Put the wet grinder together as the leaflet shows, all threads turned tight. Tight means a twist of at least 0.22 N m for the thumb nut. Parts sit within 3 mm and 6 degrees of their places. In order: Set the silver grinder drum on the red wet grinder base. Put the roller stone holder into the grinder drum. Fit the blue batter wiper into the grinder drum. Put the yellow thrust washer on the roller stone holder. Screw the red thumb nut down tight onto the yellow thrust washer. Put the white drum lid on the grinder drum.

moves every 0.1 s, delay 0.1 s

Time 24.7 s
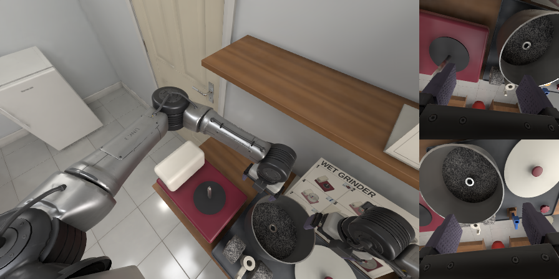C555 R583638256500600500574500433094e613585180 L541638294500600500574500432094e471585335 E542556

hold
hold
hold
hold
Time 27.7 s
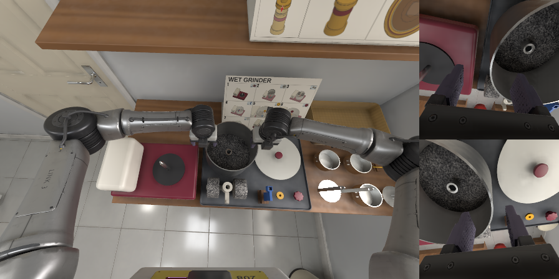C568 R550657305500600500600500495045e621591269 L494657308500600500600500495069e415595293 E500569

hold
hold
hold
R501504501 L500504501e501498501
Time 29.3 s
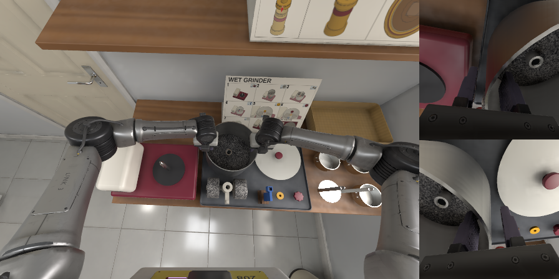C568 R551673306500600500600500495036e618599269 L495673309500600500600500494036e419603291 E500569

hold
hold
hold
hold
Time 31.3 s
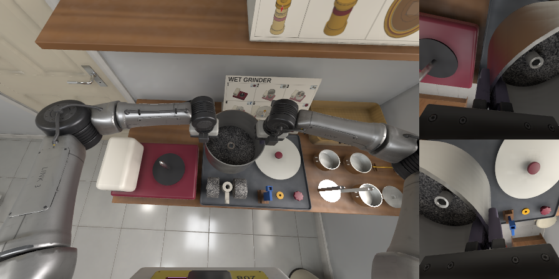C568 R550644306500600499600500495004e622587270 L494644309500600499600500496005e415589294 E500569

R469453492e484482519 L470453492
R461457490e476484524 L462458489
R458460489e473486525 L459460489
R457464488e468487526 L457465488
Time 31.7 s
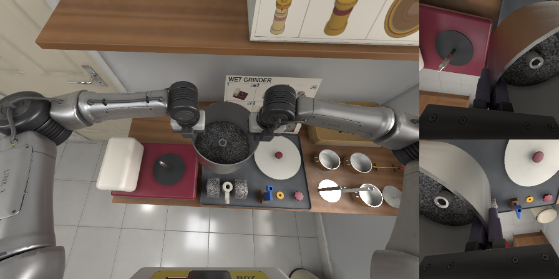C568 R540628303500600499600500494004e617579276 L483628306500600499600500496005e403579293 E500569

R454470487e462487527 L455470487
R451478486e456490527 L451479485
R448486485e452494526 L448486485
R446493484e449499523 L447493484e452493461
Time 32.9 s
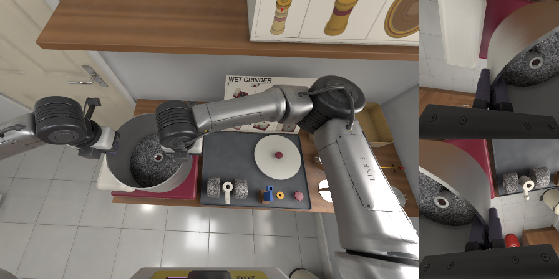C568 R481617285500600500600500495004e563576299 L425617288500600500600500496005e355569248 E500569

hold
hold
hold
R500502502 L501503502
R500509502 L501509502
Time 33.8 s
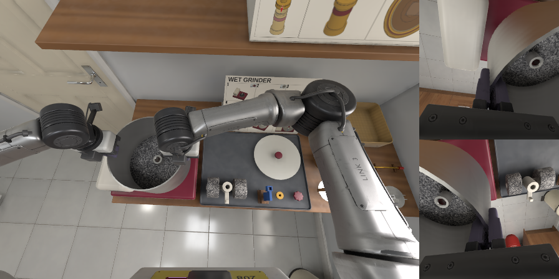C568 R480624285500600500600500495004e560580299 L423624288500600500600500496005e354572245 E500569

R499527501 L500528501
R501534501 L502536501
R500538500 L501539500
R500539501 L501539501
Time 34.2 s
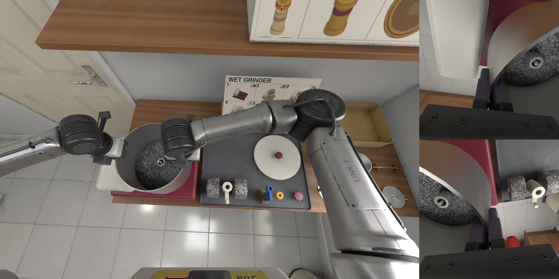C568 R480636285500600500600500495004e560587297 L423636288500600500600500496005e354576246 E500569

R500535501 L501536501
R500529501 L501531501e505511506
R500519500 L501520501e504506505
R500511501 L501512500e502503503
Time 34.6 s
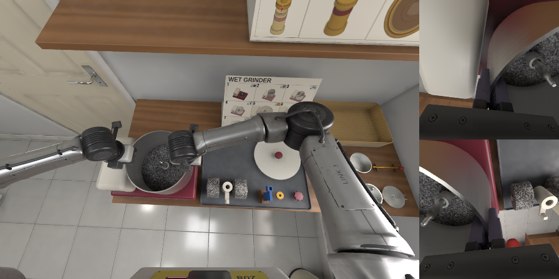C568 R480650285499600500600501495004e560595295 L423650288500600500600500496005e356582248 E500569

R500504501 L501504500e502502502
Le501501501
L501498501
hold
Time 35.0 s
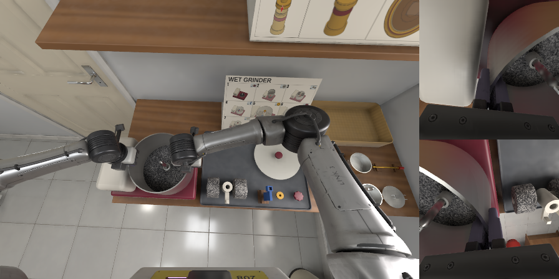C568 R480655285500600500600500495004e560597294 L423655288500600500600500496005e357583248 E500569

R500500501500500500518 L501501501500501500518
hold
hold
hold
hold
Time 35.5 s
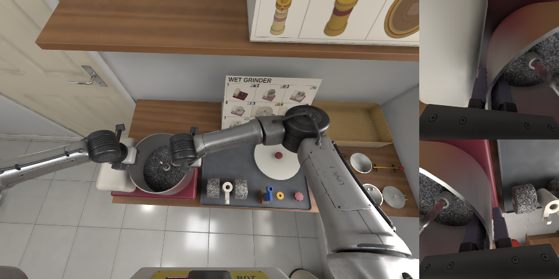C568 R479655285500600500600500495020e560597294 L423655288500600500600500495016e357583248 E500569

hold
L500499500
R501495500 L500493500
R501488499500500500535 L499485500500500500540
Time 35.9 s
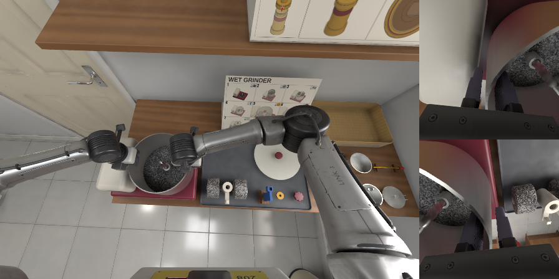C568 R480655285500600500600500495022e560597294 L423655288500600500600500495023e357583248 E500569

R503478499 L494476500500500500540
R508473496 L485471501500500500540
R520477490 L470475501500500500540
R531487483 L455483502500500500540
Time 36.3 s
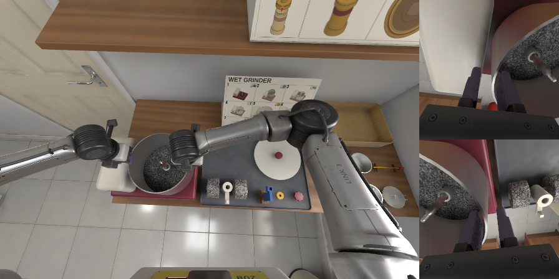C568 R482646284500600500600500495030e562593295 L419645288500600501600500494033e354579245 E500569

R540500479 L445489501499500500540
R543512478500499499500 L443490502500500500540
R540525479 L445490503500500500539
R535534481 L451491502
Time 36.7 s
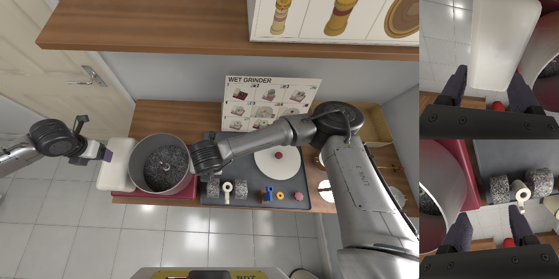C568 R498648275500600500600500495057e575592294 L397640289500600500600500495069e348573229 E500569

R532540483 L464494501
R531541484500499500500 L477496501
R529537485 L490498501
R525532487
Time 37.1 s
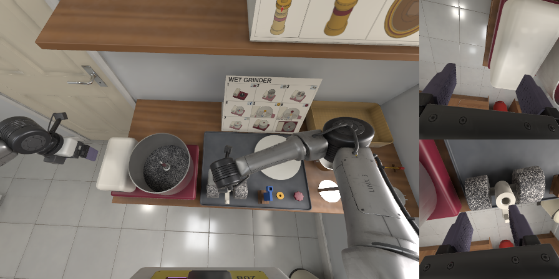C568 R511664268500600500600500496057e588600287 L384638290500600500600500494094e346570221 E500569

R517523491 L500500500
R511515494
R505507498
hold
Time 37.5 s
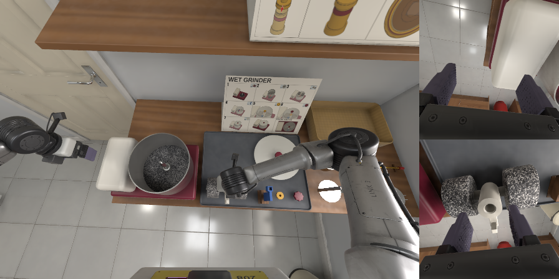C568 R517672265500600500600500496057e594605282 L384638290500600500600500494094e346570220 E500569

hold
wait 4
R499499501
hold
hold
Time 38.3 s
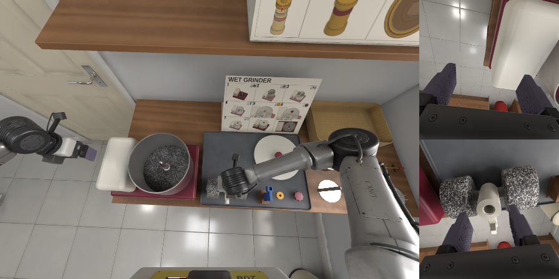C568 R517672265500600500600500496057e595606282 L384638290500600500600500494094e346570220 E500569

hold
R500504499
R500508499500501500500
R500515499
R500518500500501500500
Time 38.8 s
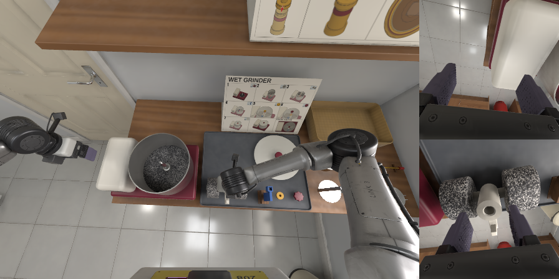C568 R517674265500600500600500496057e595606281 L384638290500600500600500494094e346570220 E500569

R500516500500501500500
R500511500
R500506500
hold
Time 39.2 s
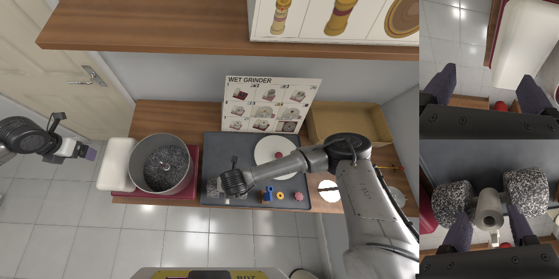C568 R517680265500600500600500495057e594610280 L384638290500600500600500494094e346570220 E500569

hold
R500500500500500500487
hold
hold
hold
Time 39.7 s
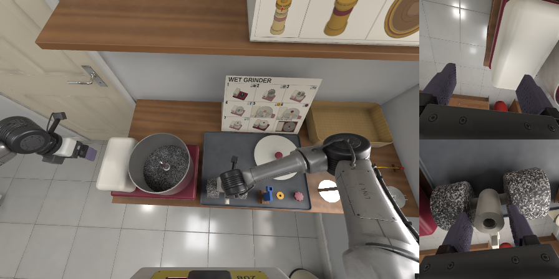C568 R517681265500600500600500495054e594610280 L384638290500600500600500494094e346570220 E500569

hold
R500505500
R500510500
R500512500
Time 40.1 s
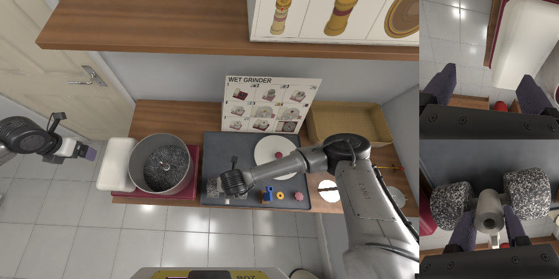C568 R517681265500600500600500495044e594610280 L384638290500600500600500494094e346570220 E500569

R500511500
R500507500
R500503500
hold
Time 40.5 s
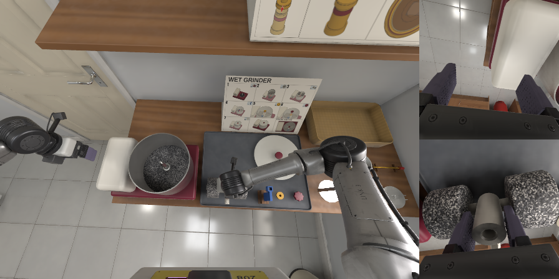C568 R517686265500600500600500495044e593612279 L384638290500600500600500494094e346570220 E500569

R500500500500500500460
R500500500500500500460
R500500500500500500460
R500500500500500500490
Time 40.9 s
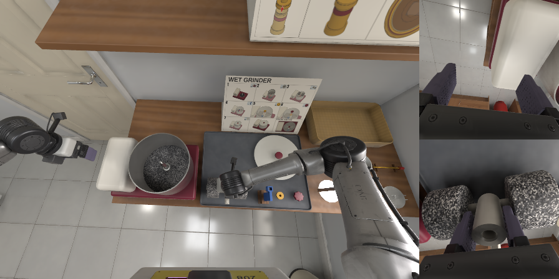C568 R517686265500600500600500495042e593612279 L384638290500600500600500494094e346570220 E500569

R500500500500500500490
R500500500500500500490
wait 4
R500496500
R500492500
R500483500
R499471501
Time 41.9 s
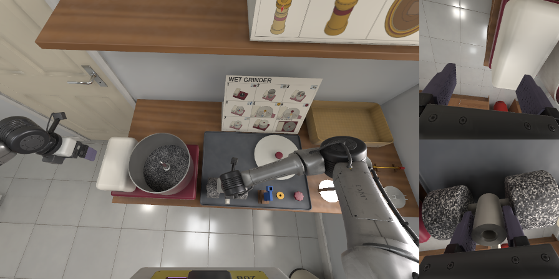C568 R518686264500600500600500495042e593612279 L384638290500600500600500494094e346570220 E500569

R498460503
R498448503
R497441502
R496439503
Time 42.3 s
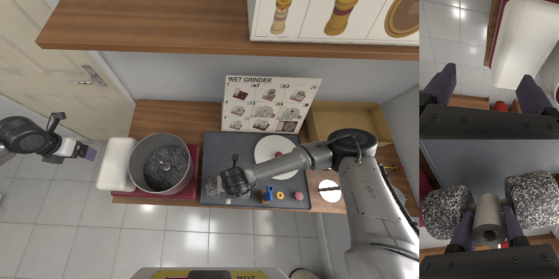C568 R517670265501600500600499494042e594606282 L384638290500600500600500494094e346570220 E500569

R493440504
R490440504
R488440504
R487441505
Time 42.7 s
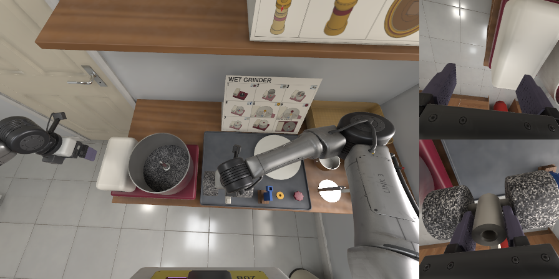C568 R514647266501600500600499494042e593595287 L384638290500600500600500494094e346570220 E500569

R483446507 L500500501
R477454509
R469464511
R462474513
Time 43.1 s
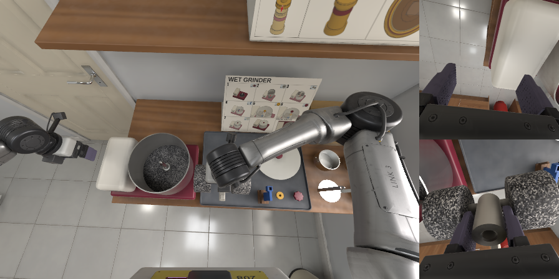C568 R508630268501600500600499495042e585583293 L384638290500600500600500494094e346570221 E500569

R454484515
R449491517
R446494518
R446494518
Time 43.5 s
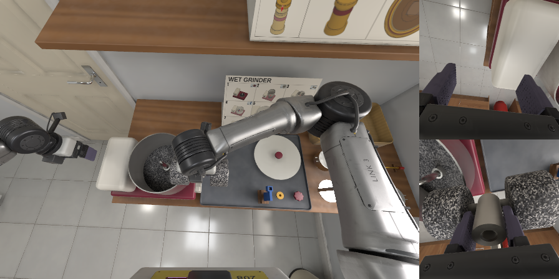C568 R488624274501600500600499495042e568580298 L384638290500600500600500494094e346570221 E500569

R446494518
R447494518
R451494517
R457494515
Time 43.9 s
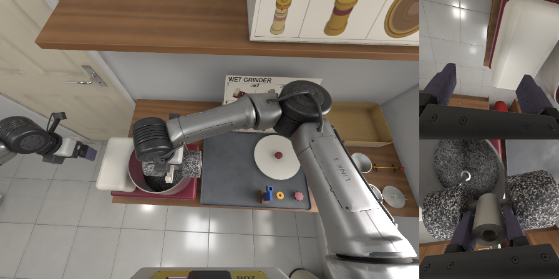C568 R466625281501600500600499495042e548579298 L384638290500600500600500494094e346570221 E500569

R465494512
R472494510
R481494507
R489494506
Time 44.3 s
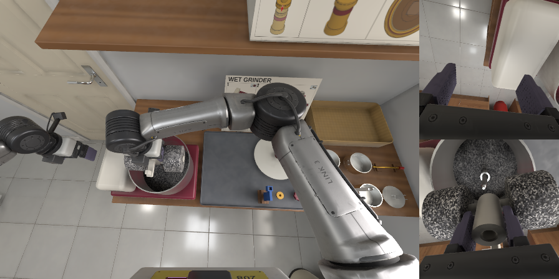C568 R453625285501600500600499495042e535578296 L384638290500600500600500494094e346570221 E500569

R495494504
hold
hold
hold
R500499501
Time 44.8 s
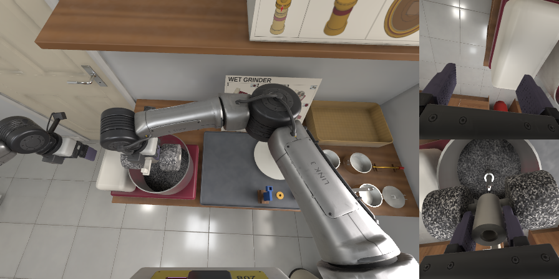C568 R451625286500600500600500495042e532578296 L384638290500600500600500494094e346570221 E500569

R500506500
R499517500
R499524500
R499526500
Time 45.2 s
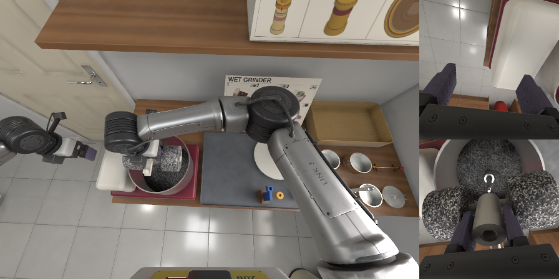C568 R451630286500600500600500495042e532581295 L384638290500600500600500494094e346570221 E500569

R500523500
R500519501
R500517501
R499516501
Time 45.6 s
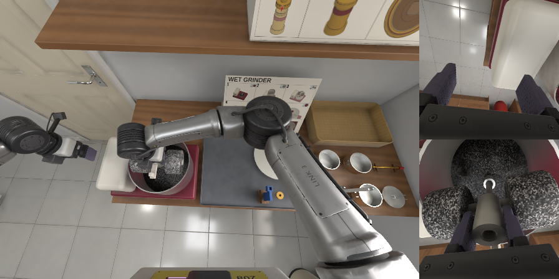C568 R451642286500600500600500495042e532587294 L384638290500600500600500494094e346570221 E500569

R499518500499500500500
R499523500498500500500
R500527499497500500500
R500524499497500500500
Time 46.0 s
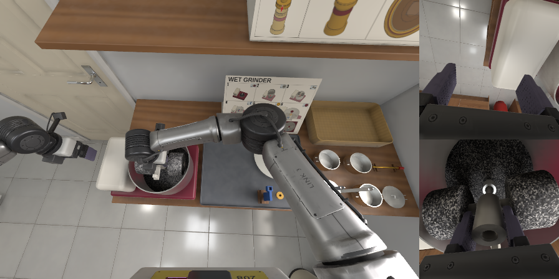C568 R451652286500600499600500495042e531593292 L384638290500600500600500494094e346570220 E500569

R499517499
R499510500
R499504500
R499499500
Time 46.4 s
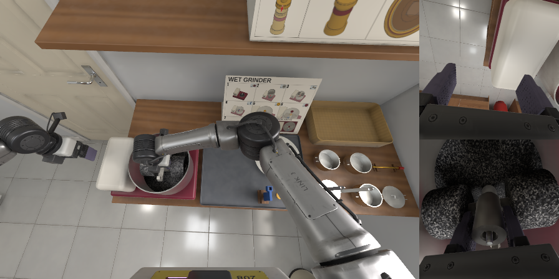C568 R451663286500600496600500495042e530599290 L384638290500600500600500494094e346570221 E500569

hold
hold
R499499500500500500510
R499499500500500500504
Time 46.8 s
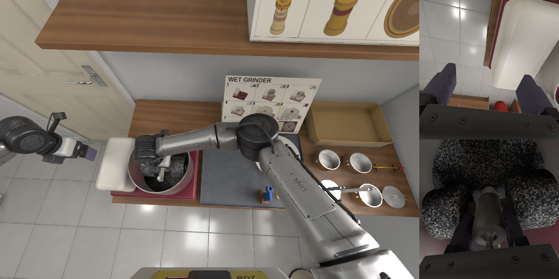C568 R451664286500600496600500495042e530599290 L384638290500600500600500494094e346570220 E500569

hold
hold
R500499500
R500494500500500500500
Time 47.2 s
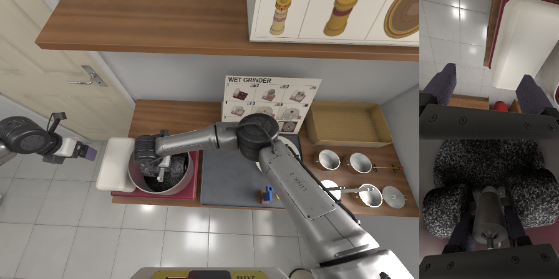C568 R451664286500600496600500495045e530599290 L384638290500600500600500494094e346570220 E500569

R501486500
R503471500
R507460499
R519458497500500500497
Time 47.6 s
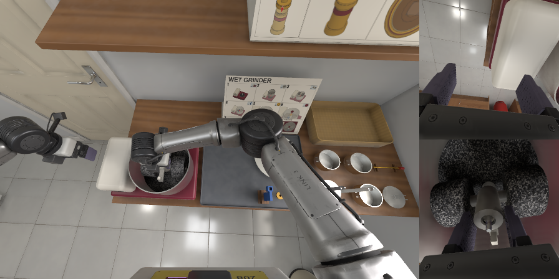C568 R451658286500600496600500495046e531596291 L384638290500600500600500494094e346570220 E500569

R533466493
R547479491
R554491489500500499497e551498507
R558498489
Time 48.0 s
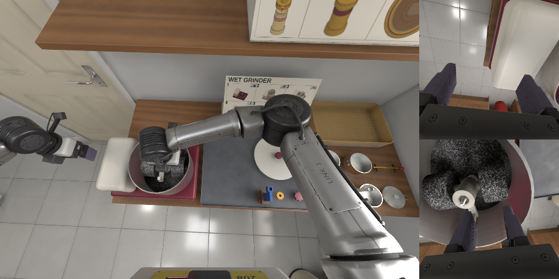C568 R463644283499600497600501495043e544588296 L384638290500600500600500494094e346570220 E500569

R559502488
R559505489500500500500
R559508488
R558512488
